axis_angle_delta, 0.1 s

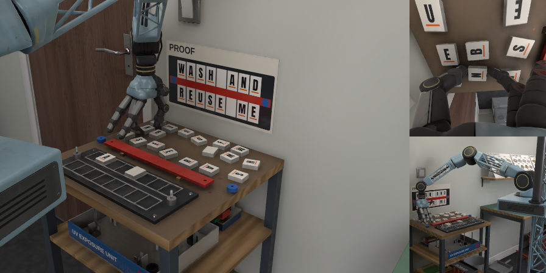R 866 150 24, 0 -1 -100, -91 41 0, 46, tips 0 -36 176, 30 122 160, 0 33 178, -30 125 157. Base. Camera -215 -483 524, 85 34 -40, 38 -92 2

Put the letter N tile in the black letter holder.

position: 0.0 0.0 -0.1; rotation: -0.65 -0.74 -0.15 0.1; gripper: 2.7; thumb: 0.0 0.5 0.0; index: 0.0 0.3 -0.3; middle: 0.0 -0.5 0.0; ring: 0.0 0.0 0.0
base: 0.0 0.0 0.0
